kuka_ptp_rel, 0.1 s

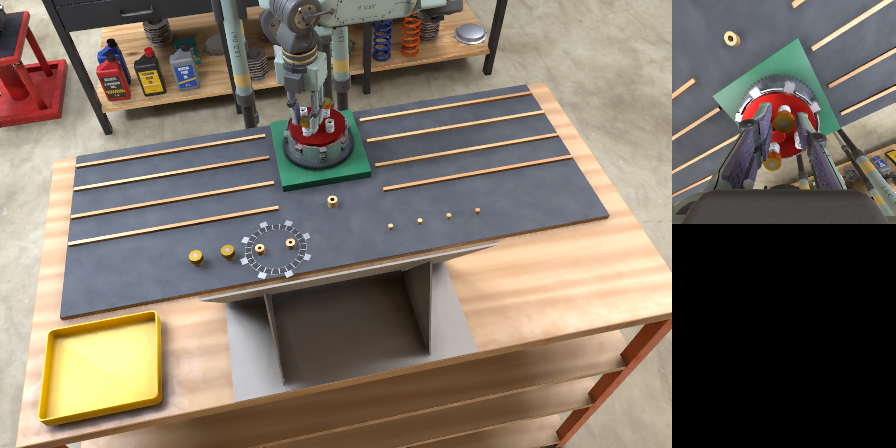R joints -63 107 60 124 59 104 142, 558 -19 140, 0 0 -100, -51 -86 0, 30. Torso joints 562. Base. Camera 1438 -110 926, -60 10 -79, 20 98 -3

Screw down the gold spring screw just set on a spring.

PTP_REL {A1 -1.30, A2 2.37, A3 1.03, A4 -0.06, A5 -1.18, A6 -2.22, A7 -11.07}
